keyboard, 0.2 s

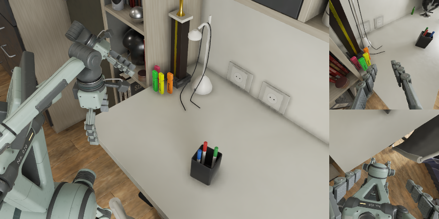R -184 668 607, 0 100 0, -8 0 -100, 116. L -135 752 991, 79 61 -12, 1 -21 -98, 42. Camera 1786, 0 70 71, 100 0 0

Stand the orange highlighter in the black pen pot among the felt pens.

L> d18 f13 w2 k3 q1 l6
